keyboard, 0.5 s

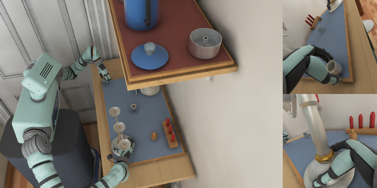R -134 1238 651, -44 50 75, 83 -9 55, 81, tips 12 -11 103, 20 89 104, 6 91 105. L -270 1223 1119, 0 100 0, -73 0 68, 46, tips 13 -10 105, 20 -68 105, 5 -69 105. Base. Camera 1273, -2 78 63, 100 3 0

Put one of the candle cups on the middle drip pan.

R> x9 thumb 1 2 0 middle 0 -1 0 L> x35 thumb 0 -12 0 index 0 11 0 middle 0 13 0
